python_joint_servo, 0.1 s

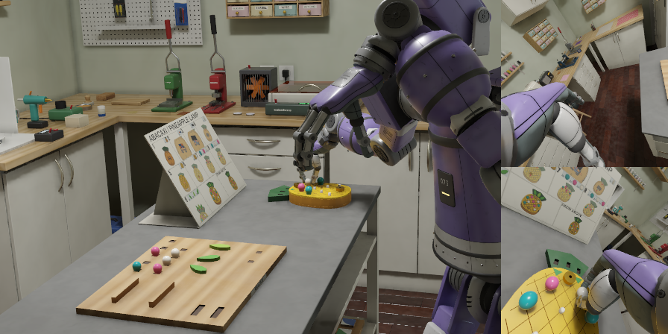R joints -19 40 90 56 49 -60 -29, -25 -796 915, 1 -4 -100, 47 -88 4, 6, tips 15 31 124, 16 60 125, 7 45 63, -10 44 55. L joints 90 52 -33 119 70 -114 48, 427 237 1281, 0 0 -100, -100 0 0, 96, tips 15 12 123, 21 -106 124, 4 -106 125, -13 -107 122. Torso joints 517. Base. Camera 953 1235 1569, -35 -90 -26, -93 37 -4
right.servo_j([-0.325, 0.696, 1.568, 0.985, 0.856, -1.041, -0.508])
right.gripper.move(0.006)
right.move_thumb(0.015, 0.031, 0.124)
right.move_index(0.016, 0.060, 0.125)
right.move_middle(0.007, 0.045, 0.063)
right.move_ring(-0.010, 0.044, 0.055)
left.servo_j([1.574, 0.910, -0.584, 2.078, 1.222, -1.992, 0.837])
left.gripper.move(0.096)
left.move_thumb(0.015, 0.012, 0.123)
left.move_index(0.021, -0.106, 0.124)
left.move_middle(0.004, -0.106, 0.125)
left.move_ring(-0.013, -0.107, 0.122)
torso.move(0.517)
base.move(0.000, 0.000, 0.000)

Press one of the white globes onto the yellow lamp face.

right.servo_j([-0.322, 0.692, 1.564, 0.979, 0.856, -1.038, -0.510])
right.gripper.move(0.000)
right.move_thumb(0.017, 0.050, 0.117)
right.move_index(0.019, 0.041, 0.117)
left.servo_j([1.578, 0.906, -0.586, 2.078, 1.221, -1.996, 0.840])
